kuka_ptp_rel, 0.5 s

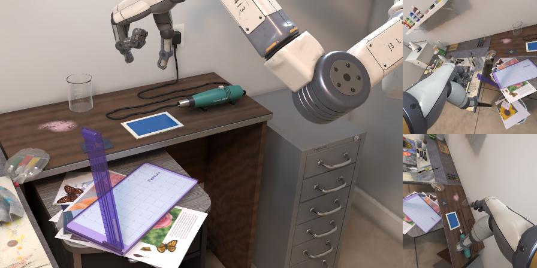R joints 91 35 -61 99 -118 99 -126, 510 -114 538, 0 0 -100, 100 0 0, 96, tips 15 -12 123, 21 106 124, 4 106 125, -13 107 122, -28 104 102. L joints 57 56 -20 93 65 -94 13, 499 318 496, -2 -7 -100, -100 10 1, 27, tips 16 -17 124, 16 -75 125, 6 -44 72, -10 -40 65, -22 -39 58. Torso joints 665. Camera 211 1093 827, 20 -84 -50, -97 -26 4

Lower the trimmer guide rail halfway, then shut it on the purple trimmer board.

L: PTP_REL {A1 17.24, A2 -16.91, A3 -6.59, A4 -40.33, A5 -2.89, A6 7.36, A7 -23.73}
L: GRIP(44.4)
L: SET_thumb({thumb_x -0.5, thumb_y 8.3, thumb_z -0.2})
L: SET_index({index_x -0.5, index_y -7.4, index_z -0.3})
L: SET_middle({middle_x 0.0, middle_y -0.1, middle_z 1.2})
L: SET_ring({ring_x 0.0, ring_y 0.0, ring_z 1.2})
L: SET_little({little_x -0.1, little_y 0.0, little_z 0.7})
